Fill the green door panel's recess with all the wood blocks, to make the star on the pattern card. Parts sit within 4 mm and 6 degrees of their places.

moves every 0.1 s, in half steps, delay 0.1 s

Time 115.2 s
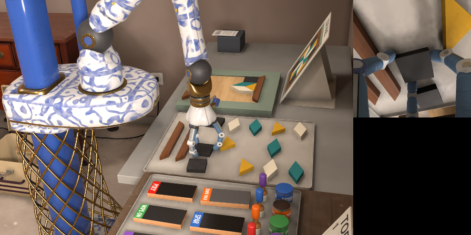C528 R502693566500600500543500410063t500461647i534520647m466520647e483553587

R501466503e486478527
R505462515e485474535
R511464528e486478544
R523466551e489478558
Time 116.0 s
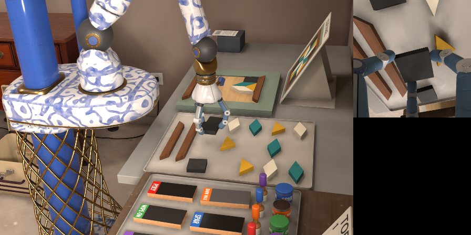C528 R510680582501600500544499410062t500461647i534520647m466519647e479546606

R552496618
R553500620
R554500618501498498500
R554498618501496498500
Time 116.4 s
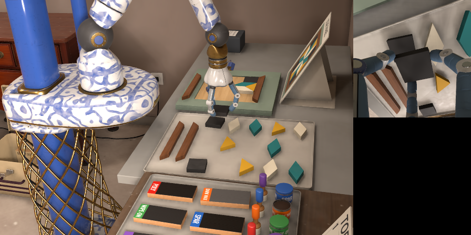C528 R520679607500600499545499411062t500461647i534520647m466519647e479548624

R554500618503496499500
R554506618
R551514615503498499500
R545518602501496498500
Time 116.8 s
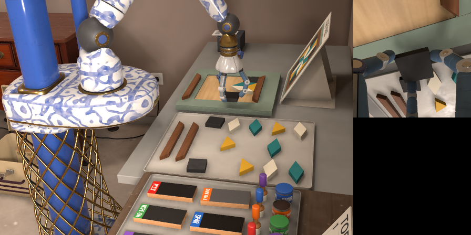C528 R532679633501600500547499412062t500461647i534520647m466519647e479554638

R538518582
R527514555
R516510532
R508504514
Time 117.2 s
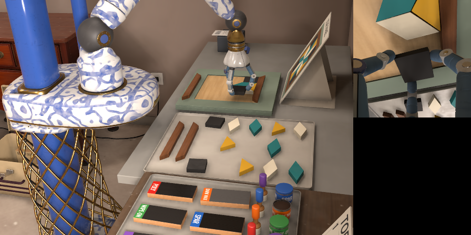C528 R539683651501600499549499413062t500461647i534520647m466519647e481563648

hold
hold
hold
R500510500e502510507
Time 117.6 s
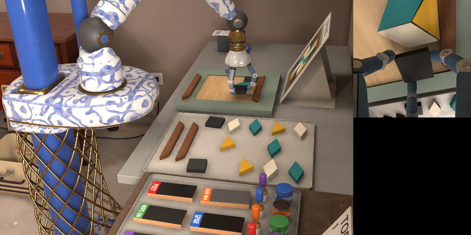C528 R540684653501600500549499413062t500461647i534520647m466519647e481564648

R500520500
R500524500
R500520500
R498514499
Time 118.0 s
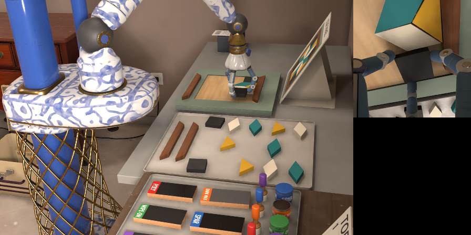C528 R540687653501600500549499413062t500461647i534520647m466519647e482567650

R500508500t500502499i497498499m503498499
R500504500t500501500i499499500m501499500
Rt500499500i501500500m499500500
Rt500499500i501501500m499501500
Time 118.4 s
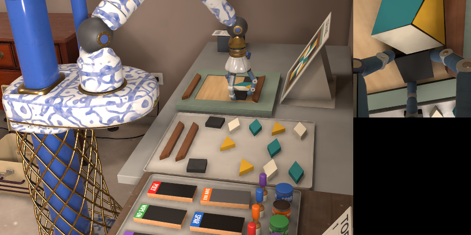C528 R540689653501600500549499413063t500461647i534520647m466519647e483568650

Rt500498500i502501500m498501500
Rt500498500i502501500m498501500
Rt500498500
hold
R500498500
R500488500
R498478499499498502500t500503500i497499500m503499500
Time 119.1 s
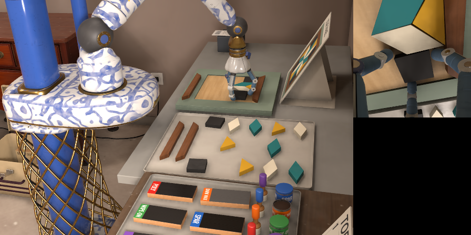C528 R540689653501600500549499413069t500458647i537521647m464521647e483568650

R494480500499488502500t500505500i495498500m505498500
R487488501500472500500t500508500i493496500m507496500
R473494503500450500500t500508500i494496500m503498500
R462498505500430500500t500504499i495497499m505497499
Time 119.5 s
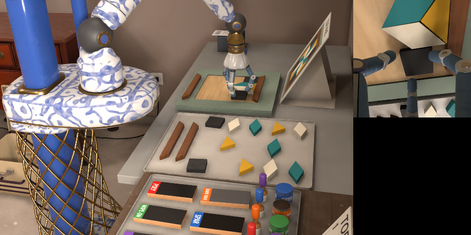C528 R538686653501600500561499421057t500464647i532518647m469518647e481565649

R459500506500422500500t500502500i498499500m502499500
R461500507499426502500t500505500i495497500m506496500
R470500506499444502500t500510500i492495500m509495500
R484500503500466500500t500503499i496497499m504498499
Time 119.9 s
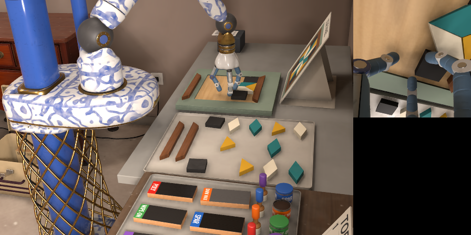C528 R530686655501600500593499463046t500470647i527515647m473515647e480559645

R494510500500484500500t500501500i499499500m501499500
R498518499t500501500i499500500m501500500
R503516499t500504499i496498499m504497499
R507508498t500501500i499499500m501499500
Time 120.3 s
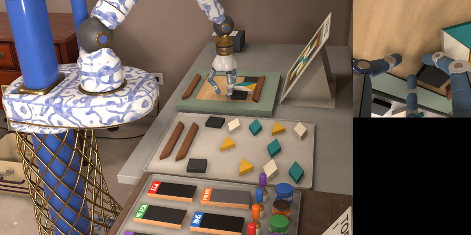C528 R529688655501600500596499473037t500474646i523513646m477513646e480559644

R512502496i499500500m501500500
R517500496t500502500i497499499m503499499
R518500496
R518500496i497498499m503498499
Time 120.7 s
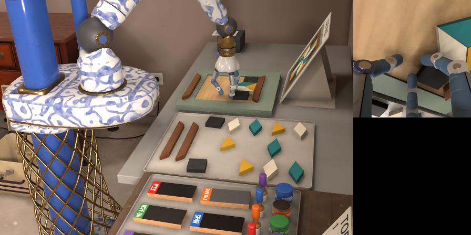C528 R532689654501600500596499473032t500476646i520512646m480512646e482561643

R518500496t500502500
R516498497i498499500
R511498498t500499501i502501502m498501502
hold
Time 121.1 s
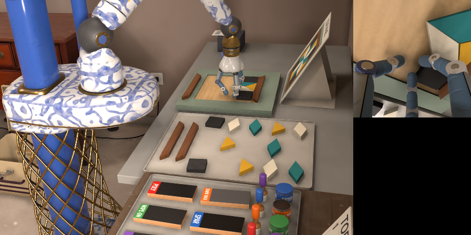C528 R535688653501600500596499473027t500478646i518510645m482510645e484563643

Ri502501501
hold
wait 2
R497496501
R496490500
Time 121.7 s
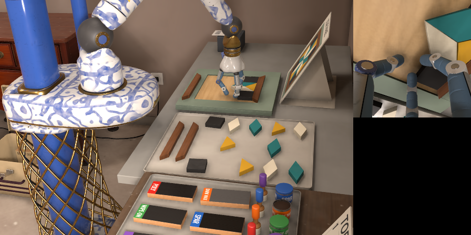C528 R535688653501600500596499473031t500477647i520511646m480511647e484563643

R496482500
R498476499t500497500i502501500m498501500
R498470489500494500500t500492500i507504500m493504500
R496468475499486502500t500488500i510506500m490506500
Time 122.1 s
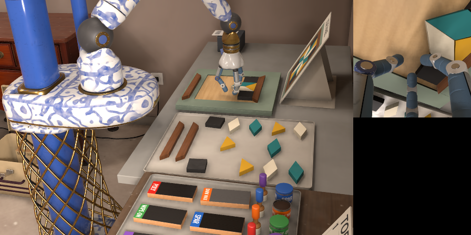C528 R535684653501600500596499473033t500475647i521512647m479512647e482560642

R496472454499478502500t500491500i509505500
R494480436500468500500
R491490416500458500500
R490496402500450500500
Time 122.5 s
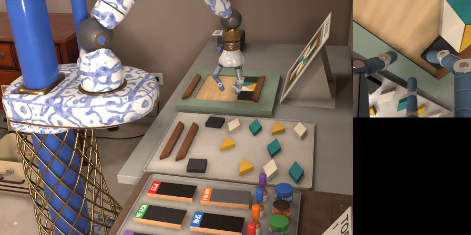C528 R534679642501600500600499493055t500465647i531517647m470517647e481555635

R490502396500448500500
R489508398499448502500
R489520398497448501500
R489530398498448499500
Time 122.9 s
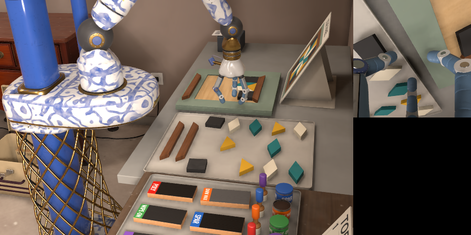C528 R532680621501600501595499531055t500464647i531518647m469518647e483551619

R491530411500454500500
R492522429500462500500
R495514451500474500500
R497508469498486499500
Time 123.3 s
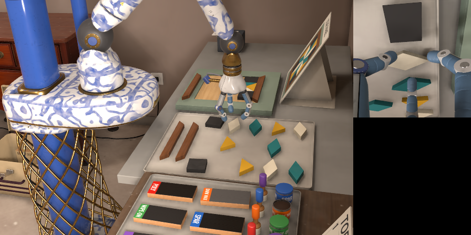C528 R530686603501600501581499559055t500464647i531518647m469518647e487554605

R499504487498494499500
hold
R500500500
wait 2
R500510500
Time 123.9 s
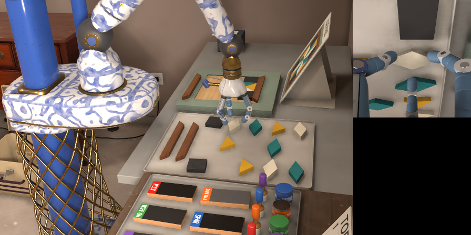C528 R530687600501600500578499562055t500464647i531518647m469518647e487554602

R501520498499500502500
R501524498
R500522500
R498516499
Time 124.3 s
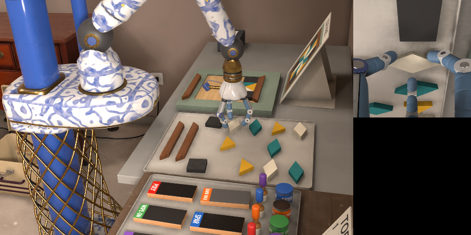C528 R530690600500600500578500562055t500464647i531518647m469518647e489557602

R500508500t500503500i498499500m503498500
R500502500t500505500i496498500m505497500
Rt500505500i496498500m505497500
Rt500505500i496498500m505497500
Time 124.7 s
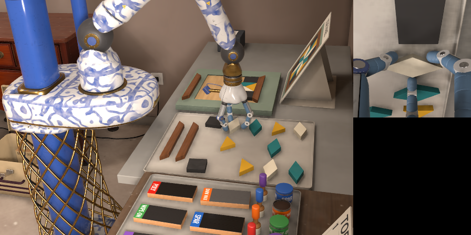C528 R530693600500600500578500562051t500467647i530517647m472516647e491558602

Rt500505500i496498500m504498500
Rt500501500i496498500m501499500
Rt500503499i496498499m505497498
Ri496498498m506496497
R500498500
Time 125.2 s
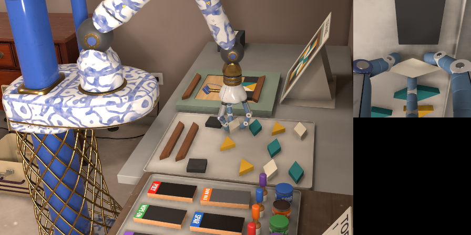C528 R530693600500600500578500562044t500471647i526515647m474515647e491558602

R500482500t500503499m505497498
R499466502e482476508
R500462513500502500500e479474516
R503464527e481478523
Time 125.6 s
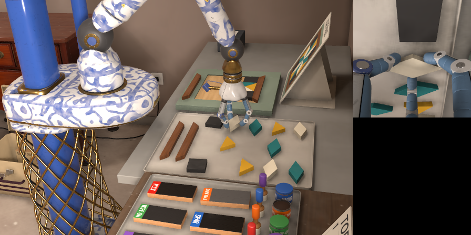C528 R530689600500600500578500562043t500471647i526514646m475514647e489556602

R507466550500504500500e483480534
R509466574500508500500e484482548
R509472597502510501500e486490559
R512478611502512501500i496500500e489498564
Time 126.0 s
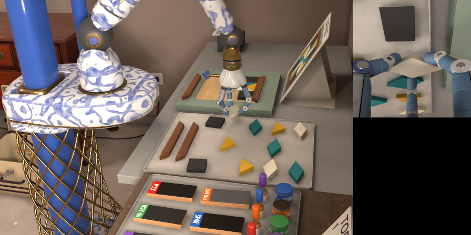C528 R531682610501600500581500559043t500471647i526514646m475514647e485551610

R512488616500512500500
R513496618500512500500
R513500618500510500500
R512500616500510500500
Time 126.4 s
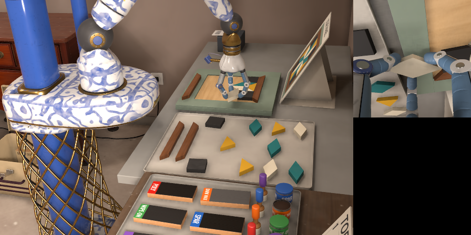C528 R533679634500600500585500552043t500471647i526515647m475514647e483552624

R512500617503512499500
R512500617503512499500
R512506616501512498500
R513514614500510500500
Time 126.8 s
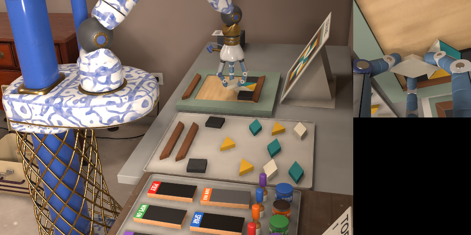C528 R535679659500600500589500545043t500471647i526515647m475514647e482558638

R512518600502508501500
R509518580503508499500
R506514553501506498500
R503508533
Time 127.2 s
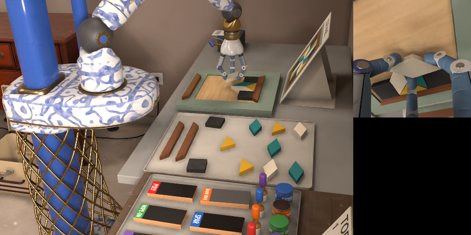C528 R537683681500600500592500538043t500471647i526515647m475514647e483568649

R503504516
R500502504503500499500
R500500500
hold
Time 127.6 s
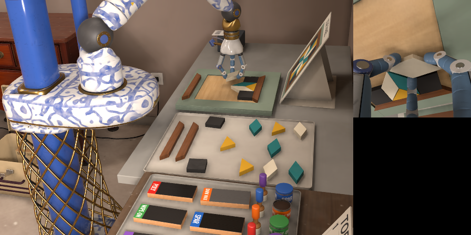C528 R538684685500600500593500537043t500471647i526515647m475514647e483570652

R501500498
R500508496502502501500i495500498
R500518496504502501500
R501522496
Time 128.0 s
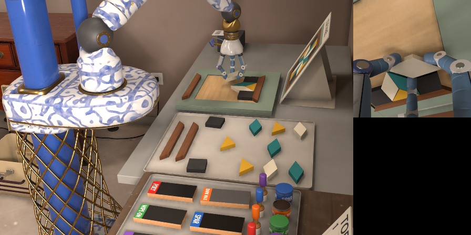C528 R538684685500600501593499537043t500471647i526515647m475514647e484570651

R501520498
R500514500
R500508500t500502499i497499499m504498499
Rt500501500i499500500m501499500
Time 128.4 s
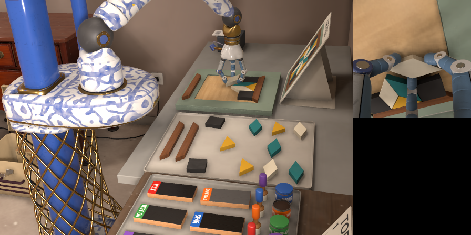C528 R538689685500600502593499536043t500471647i525515646m474514647e485573651

Rt500499500i501500500m499500500
Rt500498500i501501500m499501500
Rt500498500i502501500m499501500
Rt500498500m499501500
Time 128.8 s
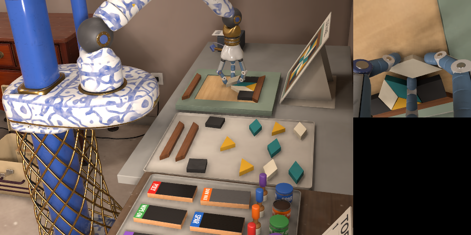C528 R538689685500600502593499536045t500470647i527516646m473515647e485573651

hold
Rt500498500
R500500500498500499500
R497498503488500487500
R496494505479500477500
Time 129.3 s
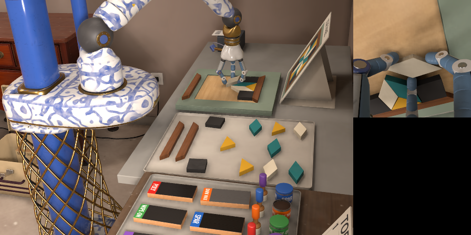C528 R538689685500600502593499536049t500467647i528516646m472516647e485573652

R495490507476500472500
R499492502479500475500
R507494494487500484500
R516498487
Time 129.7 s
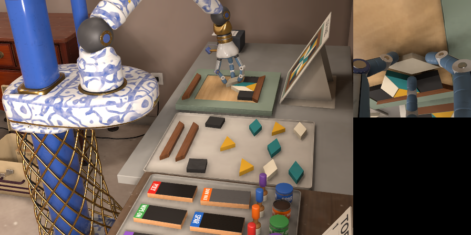C528 R538688685517598487592489537049t500467647i528517646m472516647e475572662

R522500482
R519500484
R512500492
R506500496
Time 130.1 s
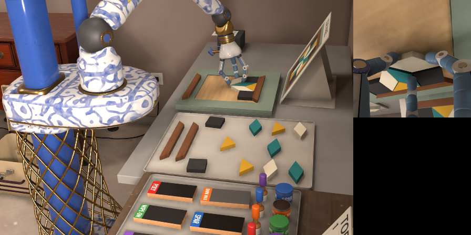C528 R542688682520597485592487538049t500467647i528517646m472516647e475573662

hold
hold
R500498500
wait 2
R495494502
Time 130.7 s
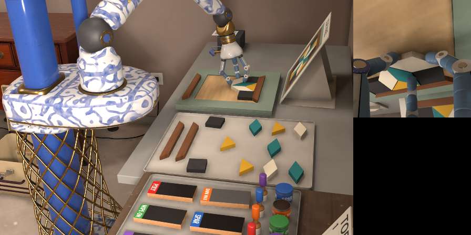C528 R543688681520597485592487538049t500467647i528517646m472516647e476573662

R492488505
R494484504
R496482499500498500500t500498500i503501500m498502499
R499474487t500497500m497502499
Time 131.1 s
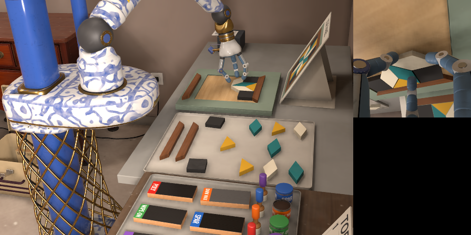C528 R541685682520597485592487538050t500467647i528517646m472516647e475572662

R500468472501496503500
R503474448502492505500e506466468
R507482424502488507500
R507490400501486509500
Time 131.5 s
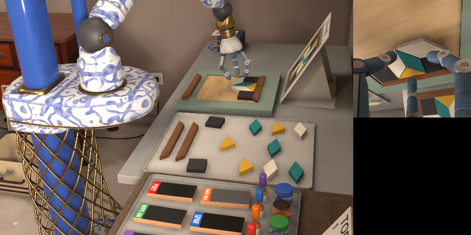C528 R542680674519597487590488542055t500464647i531518646m469518646e474566658

R507496385503484510500
R506500381505484510500
R506500381503484510500
R506500381503482510500
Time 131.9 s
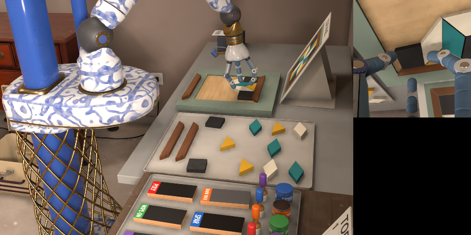C528 R544679650513599491585493552056t500464647i531518646m469518646e480558642

R507500379505482510500
R508502377505482510500
R506506376503482510500
R507518379503482510500
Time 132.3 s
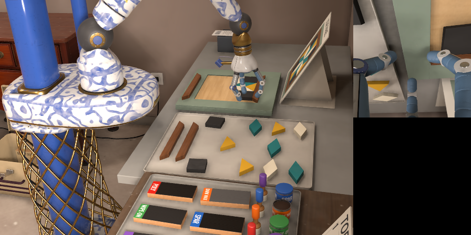C528 R545679625507600495578497563056t500464647i531518646m469518646e486556623

R505530382505484508500
R506532398505486508500
R506524417504488506500
R502514443501492503500
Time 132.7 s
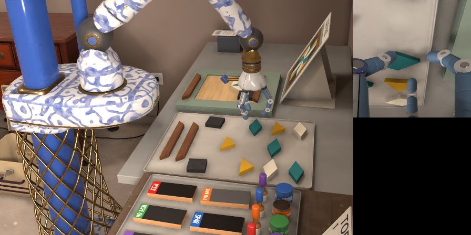C528 R547685602501600499570499571056t500464647i531518646m469518646e492560604

R501508464502494501500
R499504485
hold
hold
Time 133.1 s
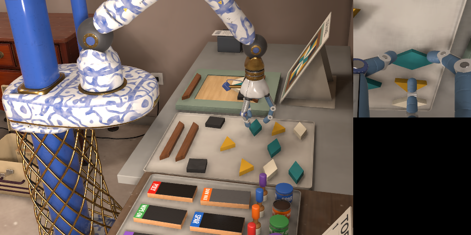C528 R547687595501600501567499574056t500464647i531518646m469518646e493562597

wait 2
R503510499
R504520500
R503524499497502501500
R500522500
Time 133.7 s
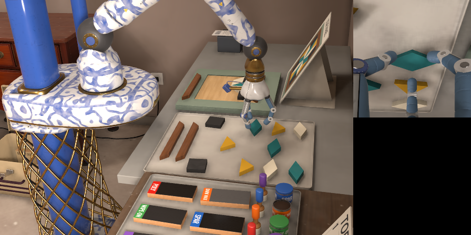C528 R547689595501600501567499574056t500464647i531518646m469518646e494564597

R499516502500500500500
R500510500t500503500i498499500m502499500
Rt500505500i496498500m507496500
Rt500505500m508495500
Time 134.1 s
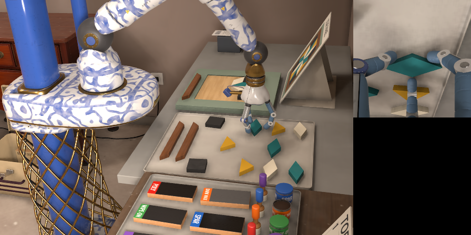C528 R547693595500600500568500573055t500465647i531517646m469518646e496566598

Rt500505500i496498500m504498500
Rt500505500i496498500m503498500
Rt500502499i498499499
R499496502t500502499i496498499m505497499
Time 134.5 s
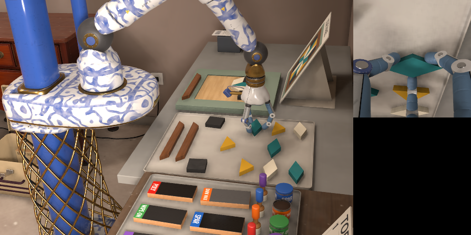C528 R547693595500600500568500573044t500470647i527515647m474515647e496566598

R499482502m505497498
R499468502i497499499
R496462511500498500500
R491462529500496500500i497500499
